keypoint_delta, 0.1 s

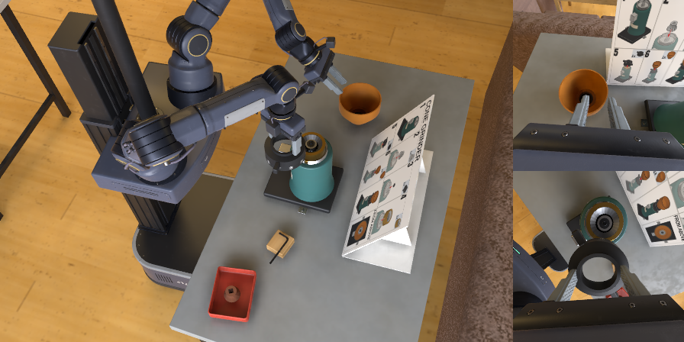R -37 1201 862, 0 100 0, 71 0 -70, 73. L 132 1317 1142, 63 74 -24, -36 1 -93, 32. Base. Camera 1503, -8 84 54, 100 9 0

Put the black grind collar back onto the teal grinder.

R545496528504500489495500508 L521524539513495512504495515 B500500500
